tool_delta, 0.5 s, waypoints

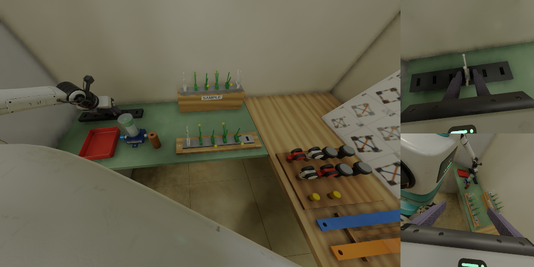R 258 114 26, -66 57 49, 30 -39 87, 128. L -464 492 545, -5 83 56, 100 0 10, 34. Base. Head 24 51. Camera 530, 0 78 62, 100 0 0

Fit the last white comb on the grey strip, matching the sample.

R500499500 L500500499500500500466 B500500500
